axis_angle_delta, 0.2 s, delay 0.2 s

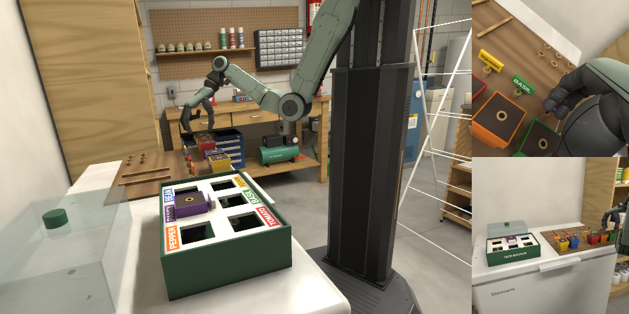R 311 -488 98, 1 1 -100, 90 -43 0, 64, tips 19 15 149, 31 98 150, 8 98 150, -14 48 79. Base. Camera 915 393 297, -63 -71 -30, -73 68 -8

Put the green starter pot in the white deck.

position: -0.6 -0.8 -0.6; rotation: -0.32 0.17 -0.93 1.8; gripper: 6.5; thumb: 0.0 0.0 0.0; index: 0.0 0.0 0.0; middle: 0.0 0.0 0.0; ring: 0.0 0.0 0.0
base: 0.0 0.0 0.0
